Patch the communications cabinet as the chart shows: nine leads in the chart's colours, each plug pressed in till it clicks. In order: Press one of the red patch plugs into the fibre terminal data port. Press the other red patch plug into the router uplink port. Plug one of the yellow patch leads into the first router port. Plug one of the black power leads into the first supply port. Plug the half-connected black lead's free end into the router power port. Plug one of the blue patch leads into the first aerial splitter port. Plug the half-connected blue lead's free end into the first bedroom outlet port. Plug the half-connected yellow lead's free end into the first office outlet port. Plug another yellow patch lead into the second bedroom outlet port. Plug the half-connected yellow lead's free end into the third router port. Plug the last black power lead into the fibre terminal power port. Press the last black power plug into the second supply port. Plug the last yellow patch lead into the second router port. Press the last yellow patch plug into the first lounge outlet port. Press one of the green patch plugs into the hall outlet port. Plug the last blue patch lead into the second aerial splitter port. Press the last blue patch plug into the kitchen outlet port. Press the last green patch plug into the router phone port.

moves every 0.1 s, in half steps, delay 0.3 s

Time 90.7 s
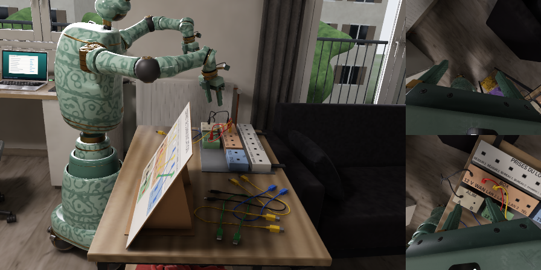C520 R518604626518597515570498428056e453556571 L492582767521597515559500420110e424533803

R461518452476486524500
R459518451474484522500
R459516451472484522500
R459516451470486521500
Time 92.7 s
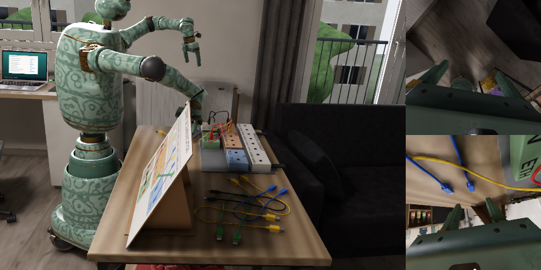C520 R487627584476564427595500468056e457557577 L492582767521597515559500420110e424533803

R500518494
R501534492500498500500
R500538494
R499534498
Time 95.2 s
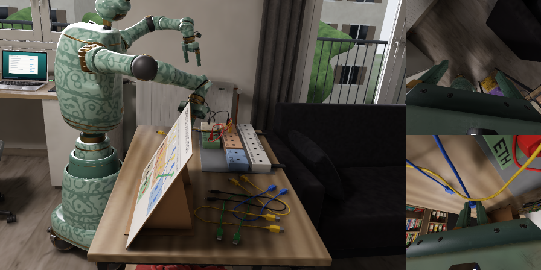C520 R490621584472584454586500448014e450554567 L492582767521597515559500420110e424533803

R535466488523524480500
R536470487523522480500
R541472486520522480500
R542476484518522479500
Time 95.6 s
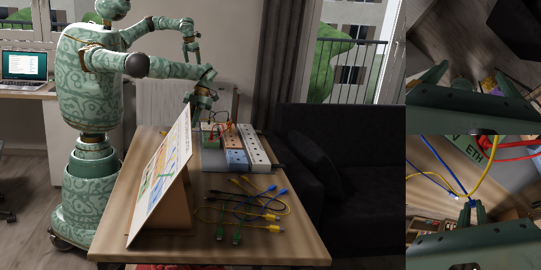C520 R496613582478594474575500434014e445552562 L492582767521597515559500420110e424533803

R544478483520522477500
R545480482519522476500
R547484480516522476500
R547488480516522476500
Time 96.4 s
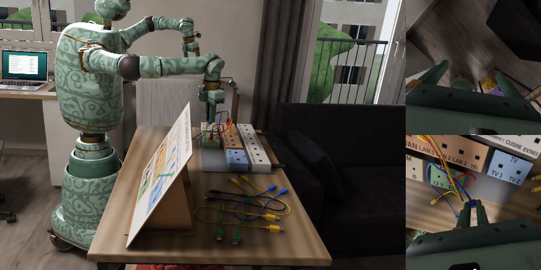C520 R517605574508600505548500412014e441554558 L492582767521597515559500420110e424533803

R551498476510524472500
R551500476509524471500
R548508476506522471500
R543516479506522471500
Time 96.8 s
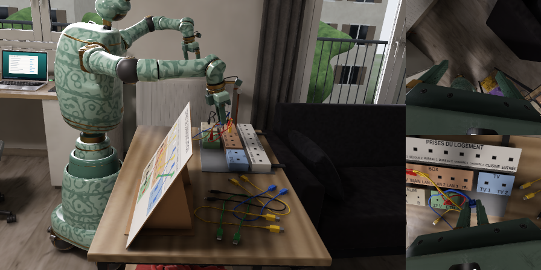C520 R528604569529595510532500405014e440556557 L492582767521597515559500420110e424533803

R534530484506522471500
R525538489505522472500
R515546492503522473500
R506552498501518477500
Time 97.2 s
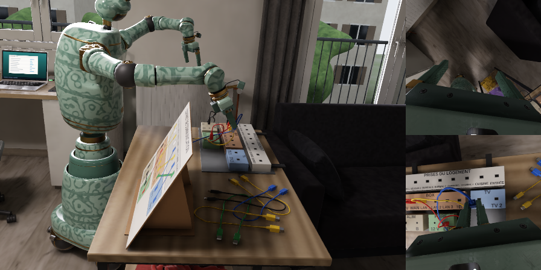C520 R538608564550586508516500401014e438560555 L492582767521597515559500420110e424533803

R501550502501510486500
R497540503
R497522503
hold
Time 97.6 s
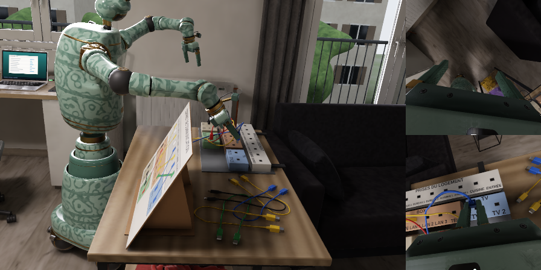C520 R540618563564577502503500400014e434566553 L492582767521597515559500420110e424533803

R498500501
hold
hold
hold
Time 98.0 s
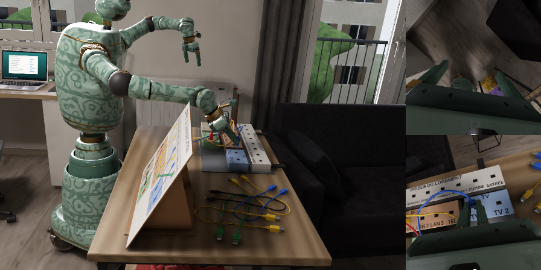C520 R540621563564577502503500400014e434567553 L492582767521597515559500420110e424533803

hold
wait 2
R498506501499500498500
R497512500
R497514497499502496500
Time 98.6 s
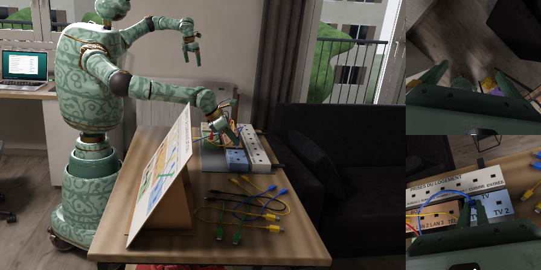C520 R540621563564577502503500400014e434567553 L492582767521597515559500420110e424533803

R499512496
R499510498
R498506501
R498508501
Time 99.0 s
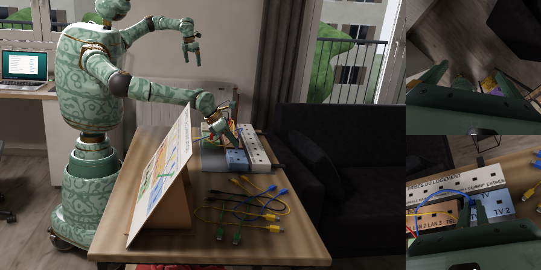C520 R540624563565576501503499400014e433568553 L492582767521597515559500420110e424533803

R500510500
R500510500
R500512500
hold
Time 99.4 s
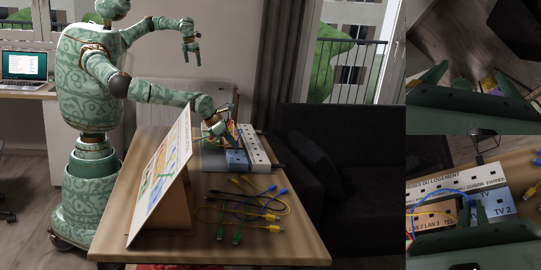C520 R540626563566575501502499400014e433569553 L492582767521597515559500420110e424533803

hold
hold
R501512502
R501520502
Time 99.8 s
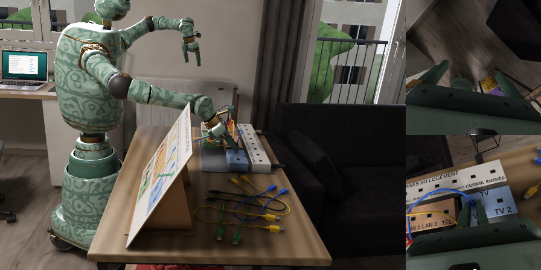C520 R540628562566575501502499400014e434569553 L492582767521597515559500420110e424533803

R503524500
R504526502
R504520502
hold
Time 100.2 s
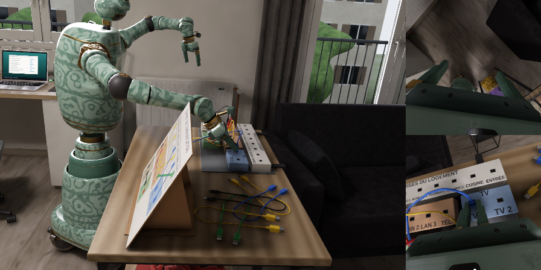C520 R540629562566575501502499400014e434570553 L491582767521597515559500420110e424533803

R503512500
R500506500
R498500501
R497496503
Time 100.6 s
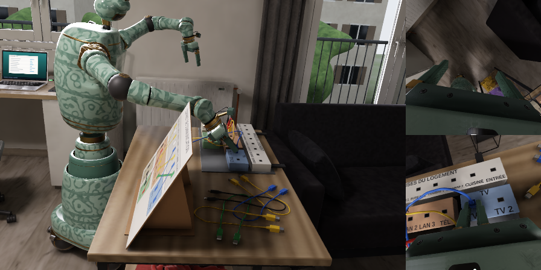C520 R540629562567575501502499400014e434570553 L491582767521597515559500420110e424533803

R497494503
hold
hold
R497498503
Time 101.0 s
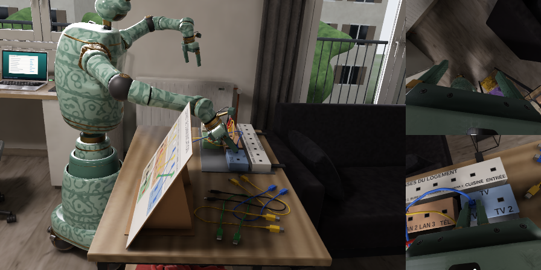C520 R540629562566575501502499400014e433570553 L492582767521597515559500420110e424533803

R497500503500500500510
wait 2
R499498498
R499496498
R490482501
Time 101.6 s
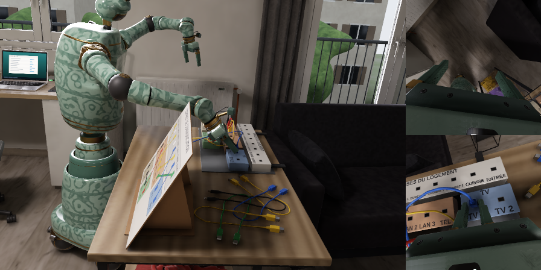C520 R540629563566575500502498400024e433570553 L492582767521597515559500420110e424533803

R482466500
R475452498
R473442500e473470481
R480428502500498500500
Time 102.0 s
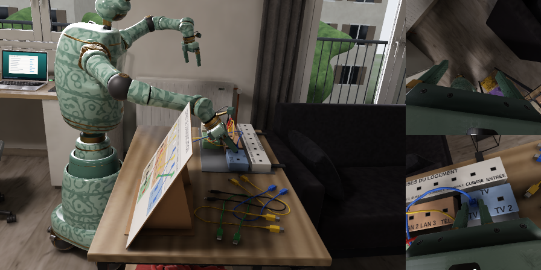C520 R538627563566575500502499400024e431568551 L492582767521597515559500420110e424533803

R487422501
R492428499
R494434500
R494444500
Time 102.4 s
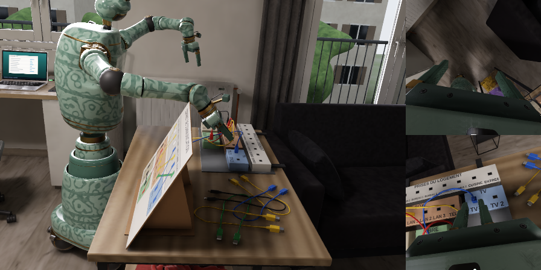C520 R533613563566575501503499400024e426562548 L492582767521597515559500420110e424533803

R496452501
R497472500
hold
hold
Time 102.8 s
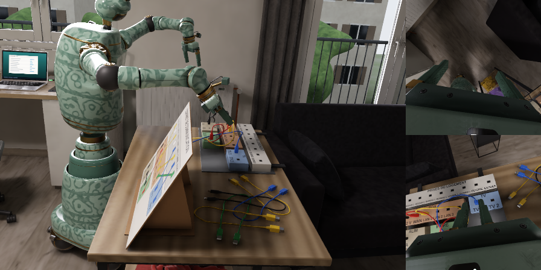C520 R532599563566575501503499400024e425559547 L492582767521597515559500420110e424533803

hold
hold
B500500506
B500500517
B500500530
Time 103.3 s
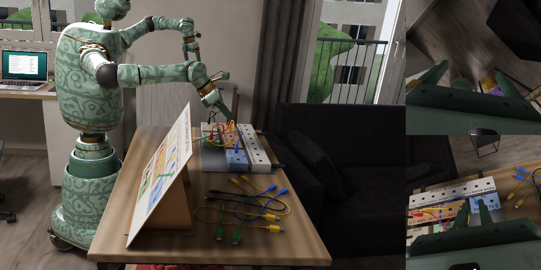C520 R532597562566575501503499400024e425559547 L492582767521597515559500420110e424533803

B500500541
B500500551
B500500559
B500500566
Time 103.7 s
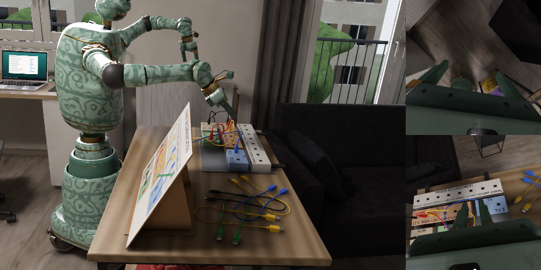C520 R540597574566575506510499400024e436559553 L486582775520597517565500424110e413533808

B500500571
B500500574
B500500575
B500500574
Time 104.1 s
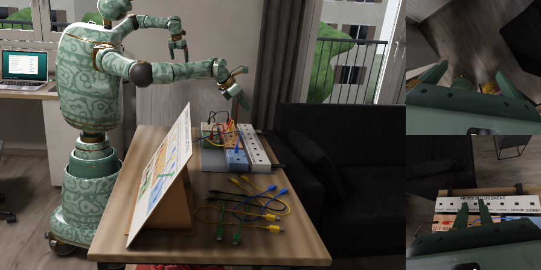C520 R556597608563575518528499404024e459559569 L465582796516597520578500437110e386533814

B500500571
B500500566
B500500558
B500500549
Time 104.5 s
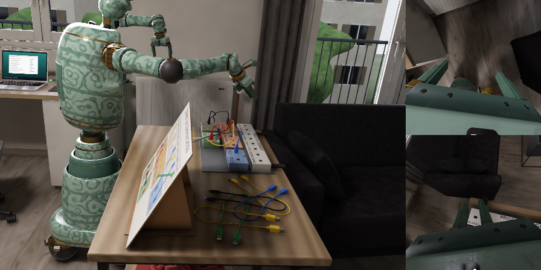C520 R567597653558575532549499413024e481559592 L436582815511597523590500457110e355533814

B500500539
B500500527
B500500515
hold
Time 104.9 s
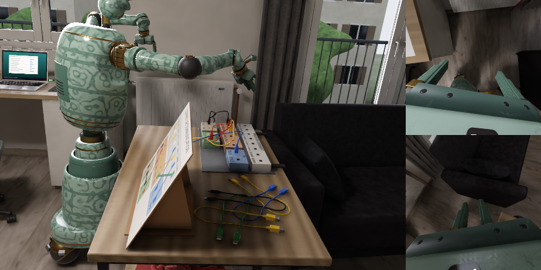C520 R568597687551575541563499423024e493559611 L412582824507597525596500472110e334533811

hold
hold
hold
R484502479497506503508
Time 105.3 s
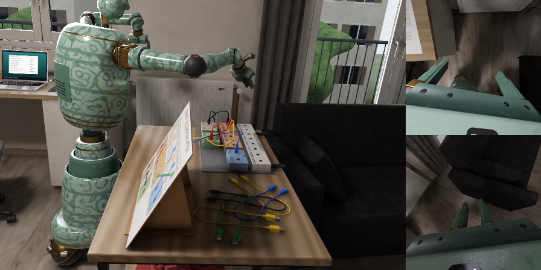C520 R568597695550575543566499425024e495559614 L406582826506597525597500476110e330533810

R469508455495514507522
R455512436494520511500
R444514427489522515510
R439516421484522522500
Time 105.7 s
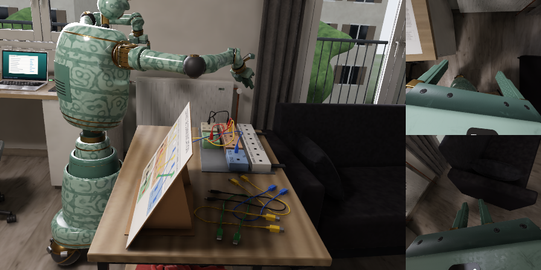C520 R566598691550577540564499423038e493559610 L406583826506597525597500476110e330533810

R435518416484522527500
R433520415485520529500
R433518415485516532500
R431518415485514534500
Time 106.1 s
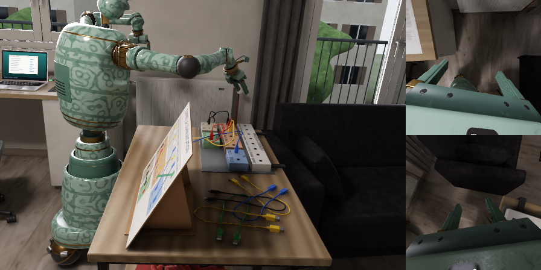C520 R553601675545586525550499413056e487558600 L406582826506597525597500476110e330533810

R431518415485512534500
R432516416485510534500
R429516416486510536500
R429516416486508536500
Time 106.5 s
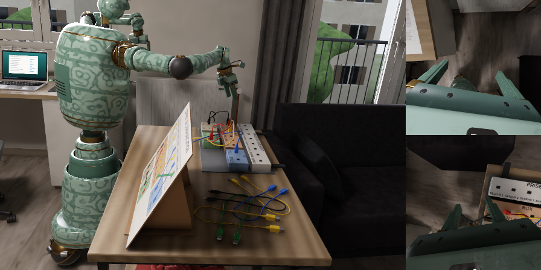C520 R539605656527596511539500408056e479557591 L406582826506597525597500476110e330533810

R429514416486506536500e466502471
R429514416488506537500e468506475
R428514417489506536500
R429512419489506536500
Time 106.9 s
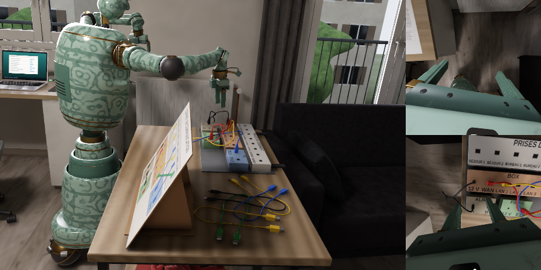C520 R523609637502600500532499405056e471557584 L406582826506597525597500476110e330533810

R430512417489504539500
R430510417489504539500
R430510417490504538500
R429510419490504538500
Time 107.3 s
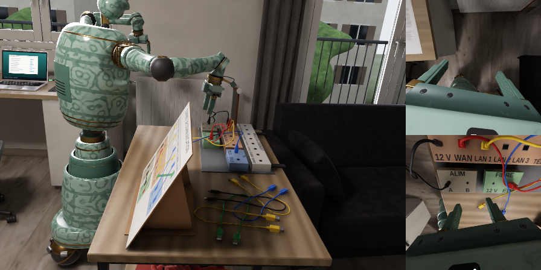C520 R508612619475597493528500404056e463556578 L406582826506597525597500476110e330533810

R430510420489502536500e483464496
R433514420489502536500e490460501
R437520425492502536500e502470506
R450532440492500531500e511494506
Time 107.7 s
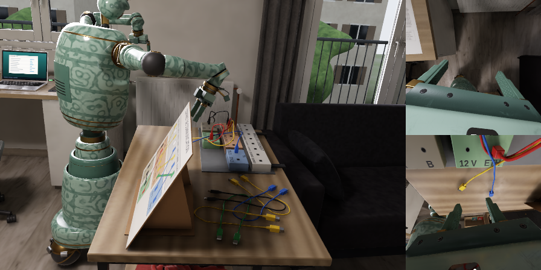C520 R492614601450585487525500403056e457549576 L406582826506597525597500476110e330533810

R465542457493500525500
R478544474496500517500
R489538488498500510500
R496522495
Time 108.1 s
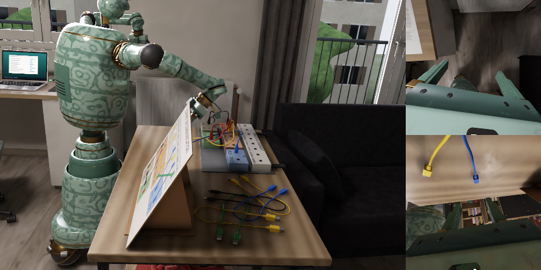C520 R480620586430569483524500403056e459547577 L406582826506597525597500476110e330533810

R499508498
hold
hold
hold
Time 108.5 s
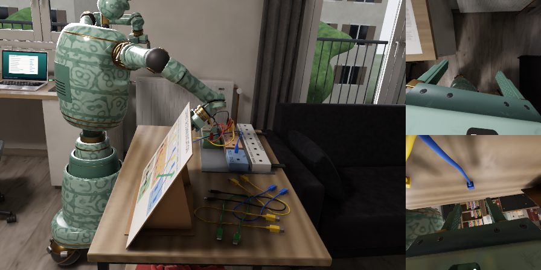C520 R478627583425564482524500403056e461549578 L406582826506597525597500476110e330533810

hold
R501498502
hold
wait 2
R499510498502502487472
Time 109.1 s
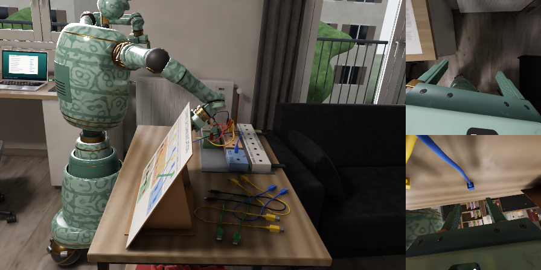C520 R478627584426564482524500403056e462549578 L406582826506597525597500476110e330533810

R497518497504502475500
R493520495508502469500e445502474
R496522495508504472500e444506475
R499528498504502483500
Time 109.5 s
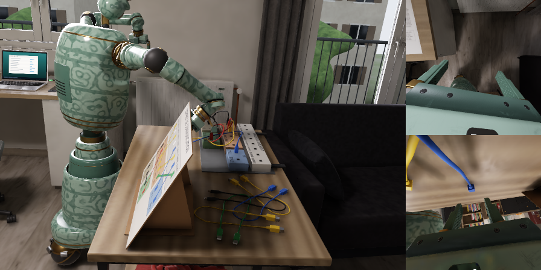C520 R478629584432571483523499403028e457549576 L406582826506597525597500476110e330533810

R500530500502500493500
R501520502
hold
hold
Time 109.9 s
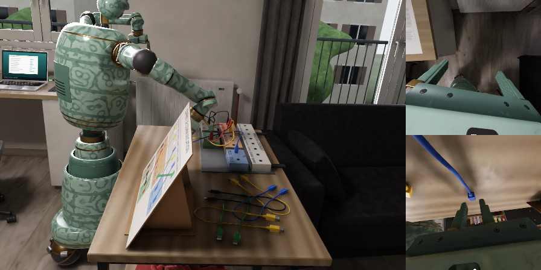C520 R477634583442580487522500402028e451550573 L406582826506597525597500476110e330533810

R499498498
hold
hold
R500504500
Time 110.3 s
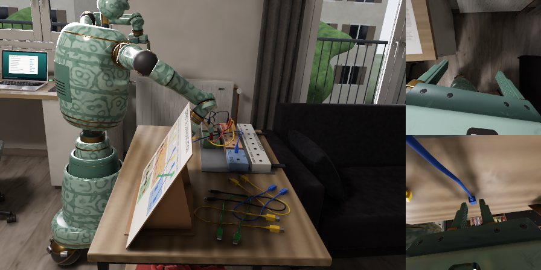C520 R477636583442580487522500402028e451551573 L406582826506597525597500476110e330533810

R500510500
R500512500
R500510500
hold
hold
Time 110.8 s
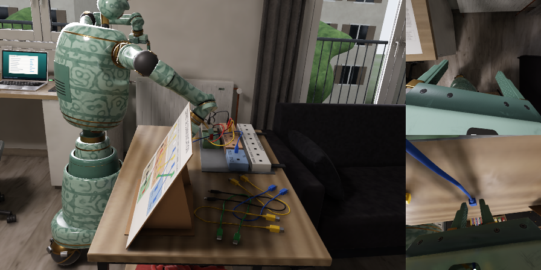C520 R478638583442580487522500402028e452552573 L406582826506597525597500476110e330533810

R498500501500500500472
hold
R499500498
hold
